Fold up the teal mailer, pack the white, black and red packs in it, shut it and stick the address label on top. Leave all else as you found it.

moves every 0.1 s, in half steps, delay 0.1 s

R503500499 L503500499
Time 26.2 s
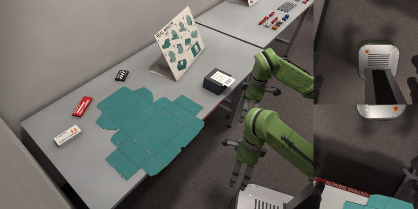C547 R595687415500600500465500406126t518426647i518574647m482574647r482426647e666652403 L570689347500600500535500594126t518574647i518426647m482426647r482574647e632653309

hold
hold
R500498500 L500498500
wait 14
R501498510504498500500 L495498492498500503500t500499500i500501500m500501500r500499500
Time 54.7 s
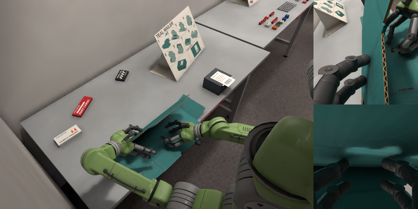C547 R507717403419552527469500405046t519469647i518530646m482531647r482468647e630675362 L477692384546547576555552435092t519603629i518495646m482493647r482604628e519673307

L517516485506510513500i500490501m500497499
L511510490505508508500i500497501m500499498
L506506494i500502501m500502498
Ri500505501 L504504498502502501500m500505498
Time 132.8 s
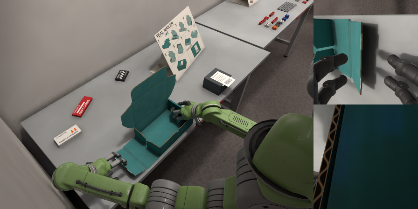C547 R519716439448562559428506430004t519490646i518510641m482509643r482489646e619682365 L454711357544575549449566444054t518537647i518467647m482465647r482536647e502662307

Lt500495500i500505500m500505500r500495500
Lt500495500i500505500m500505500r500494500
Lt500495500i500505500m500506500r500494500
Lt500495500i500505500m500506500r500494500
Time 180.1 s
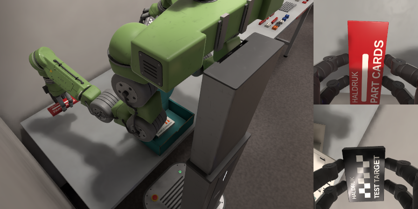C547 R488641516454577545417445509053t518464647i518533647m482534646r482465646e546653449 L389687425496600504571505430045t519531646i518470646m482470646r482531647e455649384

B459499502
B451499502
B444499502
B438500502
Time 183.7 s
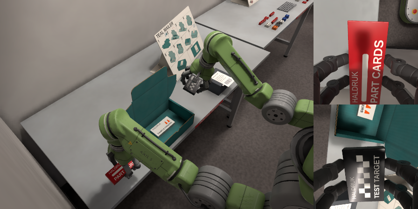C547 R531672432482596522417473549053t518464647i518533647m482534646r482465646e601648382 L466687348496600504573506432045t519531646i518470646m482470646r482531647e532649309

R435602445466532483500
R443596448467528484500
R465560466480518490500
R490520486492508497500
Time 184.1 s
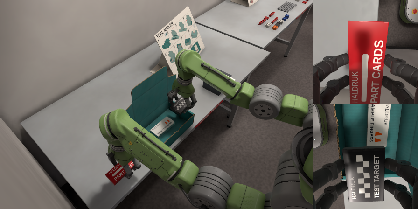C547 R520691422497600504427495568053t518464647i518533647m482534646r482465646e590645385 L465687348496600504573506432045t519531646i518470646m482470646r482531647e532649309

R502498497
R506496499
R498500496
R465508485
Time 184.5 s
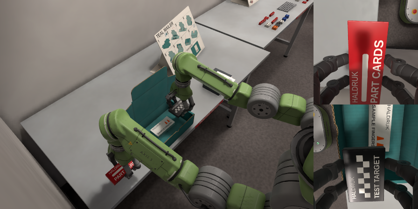C547 R520691421496600503427495568053t518464647i518533647m482534646r482465646e589645385 L466687347496600504573506432045t519531646i518470646m482470646r482531647e532649309

R429518470
R421530464
R434540470
R460556484
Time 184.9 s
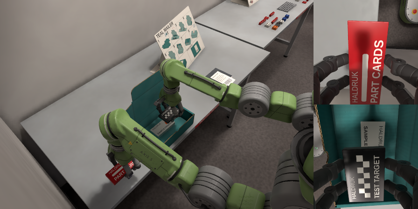C547 R505698415497600503427496568053t518464647i518533647m482534646r482465646e579643384 L465687348496600504573505432045t519531646i518470646m482470646r482531647e532649309

R482566495
R496564502
R500552504
R501542503
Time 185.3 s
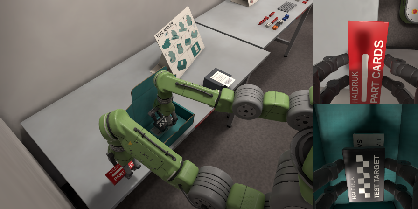C547 R502710415497600503427496568053t518464647i518533647m482534646r482465646e576646385 L466687348496600504573506432045t519531646i518470646m482470646r482531647e532649309

R502532501
R503516499
hold
hold
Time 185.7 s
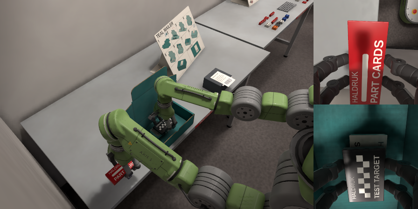C547 R502715416496600503427495568053t518464647i518533647m482534646r482465646e576648385 L466687348496600504573505432045t519531646i518470646m482470646r482531647e532649309

hold
hold
hold
R501498503
hold
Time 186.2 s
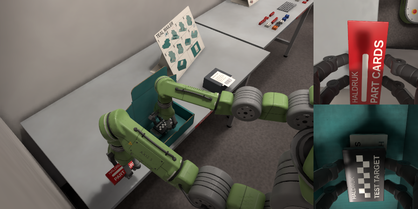C547 R502715416496600503427495568053t518464647i518533647m482534646r482465646e576648385 L466687348496600504573506432045t519531646i518470646m482470646r482531647e532649309

hold
hold
Rt500509498i500486497m500487498r500514498
Rt500503499i500495499m500496499r500505499
Rt500499500i500501500m500501500r500499500
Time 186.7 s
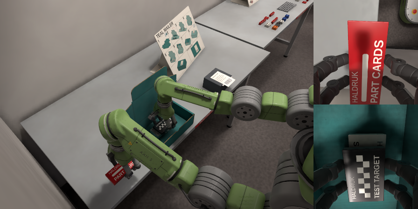C547 R502715416496600503427495568054t518463646i518534647m482534647r482464646e576648385 L466687348496600504573506432045t519531646i518470646m482470646r482531647e532649309

Rt500499500i500501500m500501500r500499500
Rt500498500i500502500m500502500r500498500
Rt500498500i500502500m500502500r500498500
Rt500495500i500507500m500506500r500495500
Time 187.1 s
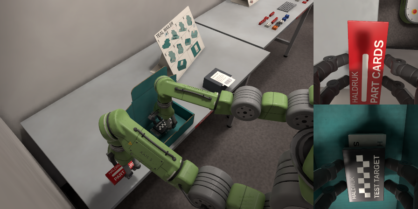C547 R502715416496600503427495568058t518461647i518536647m482536647r482462646e576648385 L466687348496600504573506432045t519531646i518470646m482470646r482531647e532649309

Rt500490500i500512500m500511500r500490500
Rt500492500
hold
Rt500499500
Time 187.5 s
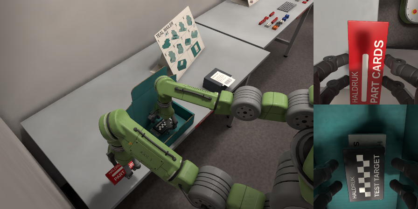C547 R502715416496600503427495568079t518452647i518547647m482547647r482453647e576648385 L466687348496600504573506432045t519531646i518470646m482470646r482531647e532649309

hold
R503492499
R506456499
R510418499
R522406507e511480502
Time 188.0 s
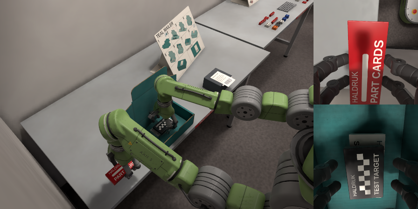C547 R502706416496600504427495568079t518452647i518547647m482547647r482453646e577645385 L466687348496600504573505432045t519531646i518470646m482470646r482531647e532649309

R541420521e521486508 L510498506e496502502
R569446548 L534502547
R596468570 L560506592
R611482582 L576508616
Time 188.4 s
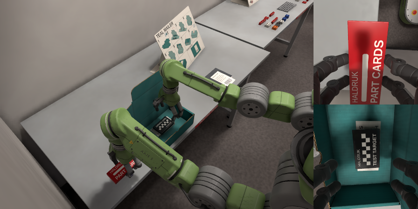C547 R512695422496600504427494568079t518452647i518547647m482547647r482453646e585645387 L469688354496600504573506432045t519531646i518470646m482470646r482531647e534649312

R612482585 L578506620
R611482582 L576508619500502500500
R611482579 L576508616e510496559
R611482579 L574508615
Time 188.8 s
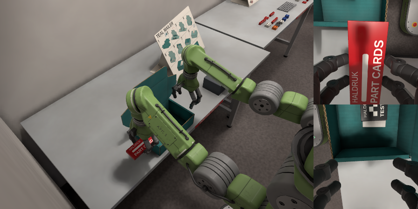C547 R537691442495600503427494568079t518452647i518547647m482547647r482453646e598647391 L487690382496600503573505432045t519531646i518470646m482470646r482531647e538647323

R602484574 L570508606
R566488549 L546502569
R529496518
hold
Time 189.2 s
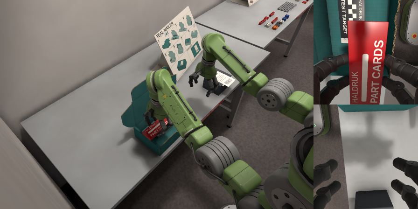C547 R551689452496600503427495568079t518452647i518547647m482547647r482453646e604646395 L497691397496600502573505432045t519531646i518470646m482470646r482531647e540646332

hold
hold
hold
R501500498 L500498500
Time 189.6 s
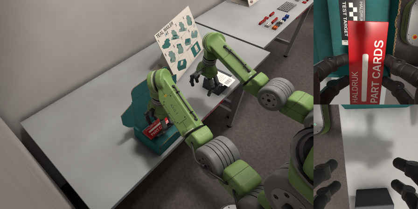C547 R551689452496600503427495568079t518452647i518547647m482547647r482453646e604646395 L496691397496600503573505432045t519531646i518470646m482470646r482531647e540646331

R499500497 L498498499
R499498497
L499500497
hold
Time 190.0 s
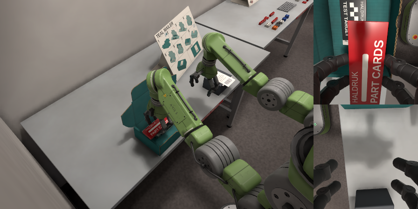C547 R551689452496600503427495568079t518452647i518547647m482547647r482453646e604646394 L496691397496600503573505432045t519531646i518470646m482470646r482531647e539646331

hold
L512504519
L521508542
L524512553
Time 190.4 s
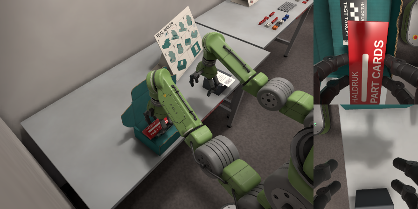C547 R551689452496600503427495568079t518452647i518547647m482547647r482453646e604646394 L498693401496600503573505432045t519531646i518470646m482470646r482531647e539645334

L522514554
L522530554
L519548552
L511562535
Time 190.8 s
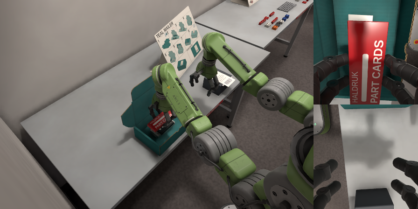C547 R551689452496600503427495568079t518452647i518547647m482547647r482453646e604646394 L502699413496600502573504432045t519531646i518470646m482470646r482531647e539644343

L500564514
L498554503
L498538499
L499518497
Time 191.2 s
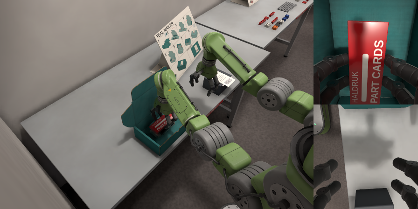C547 R551689452496600503427495568079t518452647i518547647m482547647r482453646e604646394 L502710416496600503573504432045t519531646i518470646m482470646r482531647e539647345

hold
hold
hold
Lt500494499i500509499m500508499r500490498
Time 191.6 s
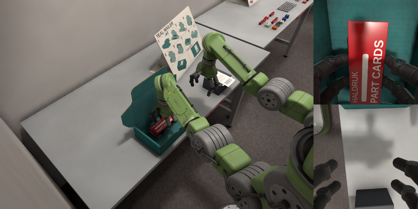C547 R551689452496600503427495568079t518452647i518547647m482547647r482453646e604646394 L502712416496600503573505432045t519531646i518470646m482470646r482531647e539648344

Lt500499500i500501500m500501500r500499500
Lt500501500i500499500m500499500r500501500
Lt500502500i500499500m500499500r500502500
Lt500502500i500498500m500498500r500502500
Lt500503500i500498500m500498500r500503500
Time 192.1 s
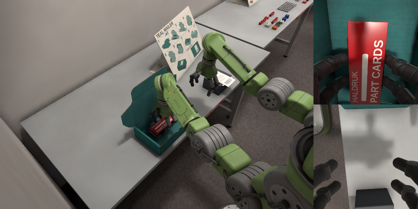C547 R551689452496600503427495568079t518452647i518547647m482547647r482453646e604646394 L502712416496600503573505432050t519534647i518468647m482468647r482533647e539648344

Lt500508500i500491500m500492500r500508500
Lt500507500m500492500
hold
hold
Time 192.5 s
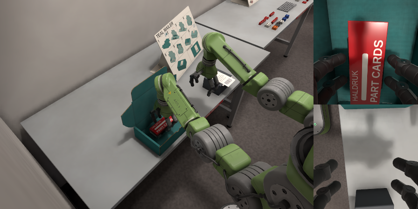C547 R551689452496600503427495568079t518452647i518547647m482547647r482453646e604646394 L502712416496600503573505432064t519540647i518461647m482461647r482540647e539648344

hold
hold
L502480497
L503446495e499488502
L502424489
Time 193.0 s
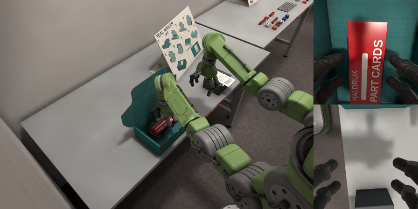C547 R551689452496600503427495568079t518452647i518547647m482547647r482453646e604646394 L502707416496600504573505432066t519541647i518459647m482459647r482541647e539647344

L498424477
L492436460
L485450438
L485466441
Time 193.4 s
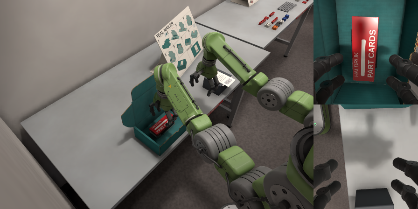C547 R551689452496600503427495568079t518452647i518547647m482547647r482453646e604646394 L501694410496600504573506432066t519541647i518459647m482459647r482541647e540644339

L491484466
L498496489
hold
hold
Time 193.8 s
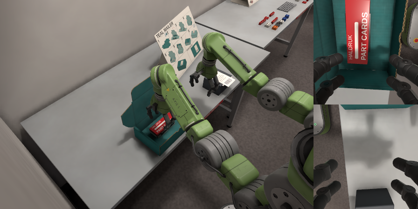C547 R551689452496600503427495568079t518452647i518547647m482547647r482453646e604646395 L499691404496600504573506432066t519541647i518459647m482459647r482541647e540644336

hold
hold
L503498495
hold
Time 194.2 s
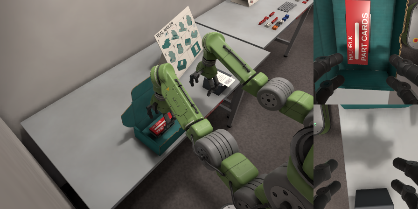C547 R551689452496600503427495568079t518452647i518547647m482547647r482453646e604646394 L500691404496600503573505432066t519541647i518459647m482459647r482541647e540644336

hold
hold
R499490490519460512500t500503500i500497500m500497500r500503500 L475492461498544499500t500497500i500503500m500503500r500497500
R497482482537422523500t500509500i500492500m500492500r500509500 L449482423497588501500t500491500i500508500m500508500r500492500
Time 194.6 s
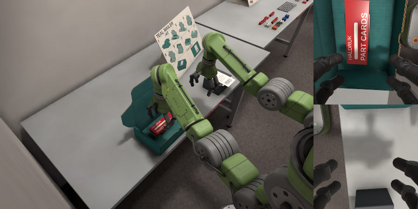C547 R551688452493599507421490561078t518453647i518547647m482547647r482453646e605649393 L498691402497600503565504424065t519541647i518460647m482460647r482541647e539645335

R500478474546404529500t500512500i500488500m500488500r500512500 L436476403497610501500t500488500i500512500m500512500r500488500
R498476477547402530500t500511500i500488500m500488500r500512500 L437476401496612500500t500488500i500512500m500512500r500488500
R497480493547402530500t500511500i500488500m500488500r500512500 L435478405494612498500t500488500i500513500m500512500r500487500
R495482511546402529500t500512500i500488500m500488500r500512500 L435478412496610500500t500497499i500505499m500504499r500495499e475484465
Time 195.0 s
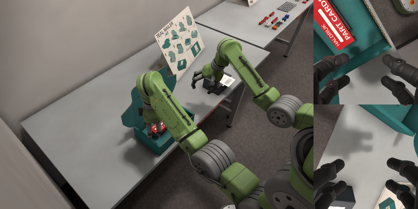C547 R549684448465591523407464499054t518465647i518535647m482535647r482465647e617663382 L487687385499600503501503400041t519528647i518471647m482471647r482529647e534647326

R495484530546402529500t500512500i500488500m500488500r500512500e518524497 L435478423503606507500t500493498i500510497m500510497r500490497e481484459
R495484542547402530500t500503499i500495499m500495499r500505499 L436478433514602511500t500497500i500503500m500504500r500497500
R492482550547404530500t500507498i500489497m500489497r500510497 L438478452531594515500t500496499i500505499m500505499r500494499
R483480553547404530500t500502500i500497500m500497500r500503500 L438478468548588518500t500501501i500499501m500499501r500501501
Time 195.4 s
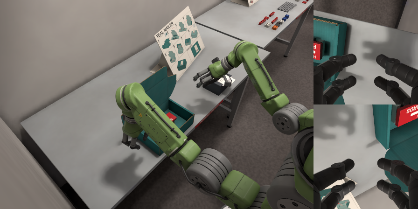C547 R547680455433573513442460429032t518476646i518524646m482524646r482476646e621667387 L473683370498599511432507427025t519521646i518479646m482479646r482521646e530648317

R458484552546406529500t500504499i500495499m500495499r500504499 L436480488561584520500t500499500i500503500m500502500r500497500
R432490547544410528500t500499501i500502502m500502502r500498502 L437484505568578519500t500494499i500508498m500508498r500492498
R415492541541418526500t500502500i500497500m500497500r500503500 L443486530566568518500t500500501i500499501m500499501r500501501
R409494535537424523500t500506499i500491498m500491498r500508498 L454490551560560517500t500502501r500504501
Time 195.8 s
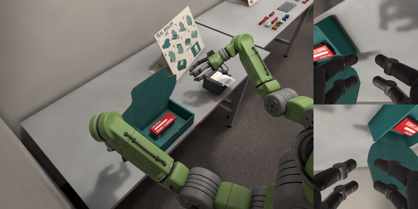C547 R534677466420557480515486402025t518479646i518520646m482520646r482480646e613659409 L459678372506582557402515488017t519517646i518484645m482484645r482516645e521655308

R432494521528446515500t500499500i500501500m500501500r500499500 L460492571559556516500
R468494506515476507500t500497501 L461496584560558514500
L471496572547546511500
Rm500503501 L489494536525522506500
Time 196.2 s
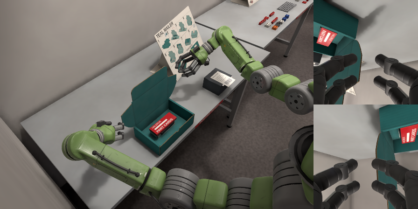C547 R524677469423554467539500408025t518479646i518520646m482520646r482480646e606651419 L451677388527557578405503531025t519521647i518479647m482479647r482521647e506650312

Re498512503 Le490490508
R505498496500500500500 L507496500
hold
hold
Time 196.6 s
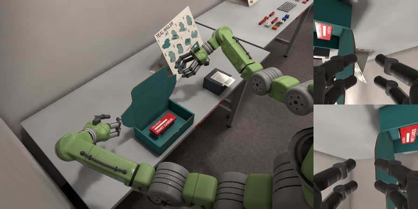C547 R525676468423554467539500408026t518479647i518521646m482521647r482479646e606653419 L451676389528554579406500533025t519521647i518479647m482479647r482521647e505649312

hold
hold
L502500501
R502498497
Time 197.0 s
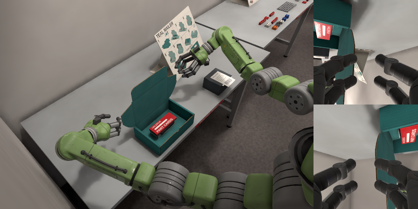C547 R525677469423554467539500408026t518479647i518521646m482521647r482479646e606653419 L450677390528555579406501533025t519521647i518479647m482479647r482521647e505649312

hold
hold
R489516479e494502487 L525514513500498500500e518510505
R475530461 L544528528500496500500
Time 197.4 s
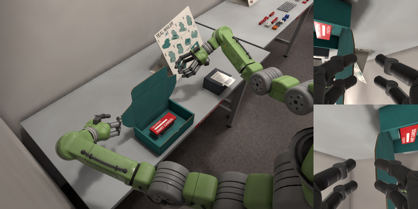C547 R524678467423555467539500408026t518479647i518521646m482521647r482479646e606653418 L452678391528555579405501533025t519521647i518479647m482479647r482521647e507650313

R471534456498502499500 L548534533500496500500
R474528462 L540528530
R475524468 L534524529500498500500
R479520473 L526522526
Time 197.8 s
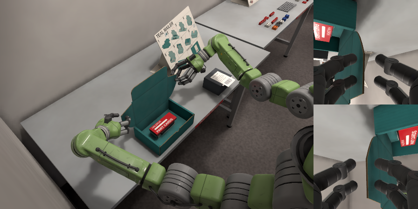C547 R518684459423555468538499408026t518479647i518521646m482521647r482479646e604657413 L460684398526555579405501531026t519521647i518479647m482479647r482521647e514656315

R487514483 L516514515
hold
hold
hold
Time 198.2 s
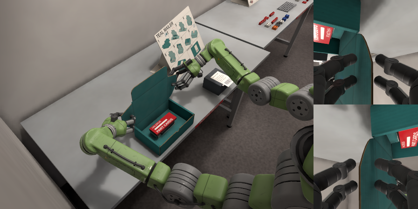C547 R516686457423555468538499408026t518479647i518521646m482521647r482479646e604658411 L462686400526555579405501530026t519521647i518479647m482479647r482521647e515657315

hold
hold
R504496498 L502496497
hold
hold
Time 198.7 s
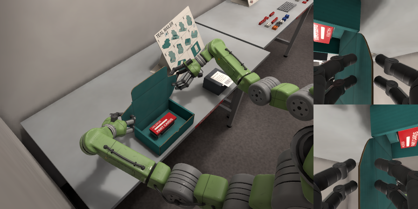C547 R516686457423555468538499408026t518479647i518521646m482521647r482479646e604659411 L462686400526555580405501530026t519521647i518479647m482479647r482521647e515657315

hold
Rt500505500i500496501m500495500r500504501 Lt500495500i500506500m500505500r500495500
hold
Rt500505500i500495500m500495500r500504500 Lt500495500i500506500m500505500r500495500
Rt500505500i500494500m500495500r500506500 Lt500495500i500506500m500505500r500495500
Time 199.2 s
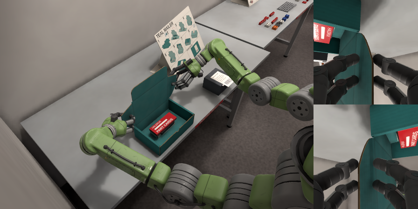C547 R516686457423555468538499408017t518484647i518516647m482516647r482483647e604659411 L462686400526555580405501530014t519515647i518485647m482483647r482516647e515657315

Rt500505500i500494500m500495500r500506500 Lt500495500i500506500m500506500r500495500
Rt500505500i500494500m500495500r500505500 Lt500495500i500506500m500506500r500495500
Rt500500499i500494500m500497500r500506500 Lt500499500i500506500m500500499r500495500
R501498498t500499500i500494500m500500499r500506500 Li500506500r500495500
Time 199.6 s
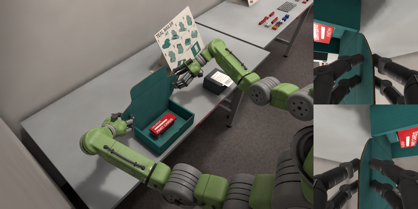C547 R516686457423555468538499408007t518487647i518510647m482513647r482488647e604659411 L462686400526555580405501530005t519512647i518491647m482486648r482511647e515657315

Ri500494500r500506500 Lr500495500
Ri500498499m500498499r500503499 Lr500495500
Rt500506498i500493497m500491498r500506497 Lt500496498i500505497m500504499r500497498
Rt500510496i500488494m500485495r500512494 Lt500491496i500511494m500511496r500492495
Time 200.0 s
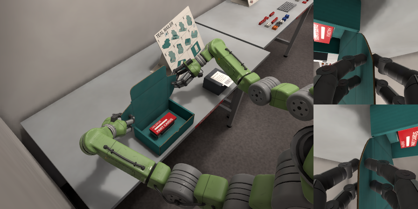C547 R516686457423555468538499408001t518487647i518505646m482511647r482494646e604658411 L462686400526555580405501530002t519512647i518495647m482486646r482506646e515657315

Rt500513495i500484492m500481492r500515492 Lt500487494i500517491m500516493r500487492
Rt500511495i500486492 Lt500488495
Lm500513495r500488494
hold
